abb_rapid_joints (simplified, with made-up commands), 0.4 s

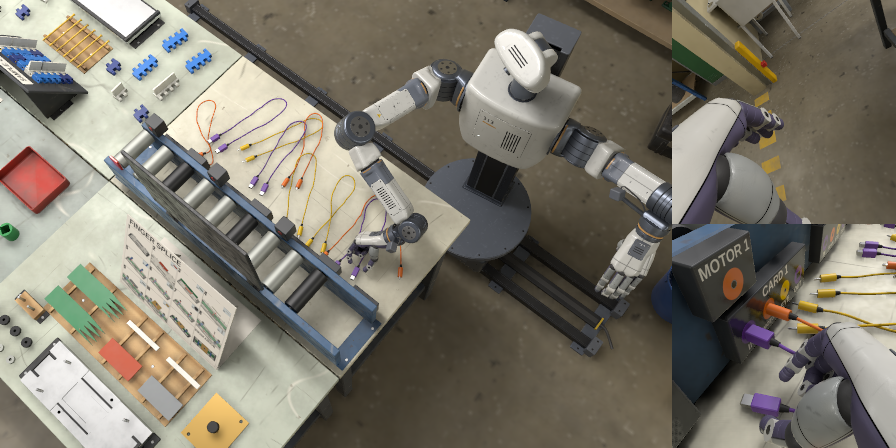R joints 102 24 -118 98 -124 95 -1, 637 -186 37, 61 0 -80, 1 -100 0, 22, tips 15 21 125, 15 73 125, 7 43 74, -10 40 66, -21 39 60. L joints 129 66 -72 92 91 -110 26, 451 399 417, 0 0 -100, -100 0 0, 96, tips 15 12 123, 21 -106 124, 4 -106 125, -13 -107 122, -28 -104 102. Torso joints 576. Base. Camera 1171 133 1880, -31 -22 -93, -52 85 -3
T_ROB_R: MoveAbsJ [101.7,24.3,-118.1,97.8,-124.2,95.3,-1.3], v10, fine, tool0;
T_ROB_R: g_MoveTo 21.6;
T_ROB_R: Set_thumb [14.6,21.3,124.5];
T_ROB_R: Set_index [15.1,72.8,125.1];
T_ROB_R: Set_middle [6.6,43.1,73.8];
T_ROB_R: Set_ring [-9.8,40.1,65.9];
T_ROB_R: Set_little [-21.4,39.3,59.7];
T_ROB_L: MoveAbsJ [128.6,66.0,-71.8,91.7,91.3,-109.7,26.1], v10, fine, tool0;
T_ROB_L: g_MoveTo 96.0;
T_ROB_L: Set_thumb [15.1,12.0,123.1];
T_ROB_L: Set_index [21.1,-105.7,124.2];
T_ROB_L: Set_middle [4.0,-106.2,125.3];
T_ROB_L: Set_ring [-12.5,-106.9,121.5];
T_ROB_L: Set_little [-28.1,-104.4,102.2];
Set_torso [575.8];
Set_base [0.0,0.0,0.0];

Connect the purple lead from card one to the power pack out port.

T_ROB_R: MoveAbsJ [101.4,24.3,-118.1,97.6,-124.4,95.1,-1.1], v10, fine, tool0;
T_ROB_R: g_MoveTo 21.5;
T_ROB_R: Set_thumb [14.7,21.4,124.5];
T_ROB_R: Set_index [14.9,73.0,125.1];
T_ROB_R: Set_middle [5.8,43.5,73.5];
T_ROB_R: Set_ring [-9.8,40.2,66.2];
T_ROB_R: Set_little [-21.2,39.3,59.7];
Set_base [0.1,0.1,0.0];
